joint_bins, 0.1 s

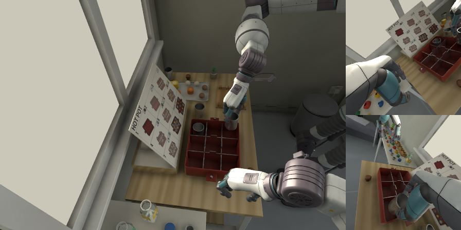R joints 93 28 -93 116 47 -58 45, 567 137 170, 0 0 -100, 62 78 0, 31, tips 21 23 153, 22 92 155, 9 56 79. L joints -2 66 23 117 68 -63 2, 549 514 214, 0 0 -100, -97 25 0, 44, tips 21 -26 153, 30 -90 155, 6 -90 154. Torso joints 506. Base. Camera 654 819 928, 18 -64 -74, -98 -18 -9

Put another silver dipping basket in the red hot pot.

128 128 128 128 128 128 128 33 128 128 128 128 128 128 128 128 128 128 128 128 128 128 128 128 93 128 128 128 128 128 128 128 128 128 128 128 128 128
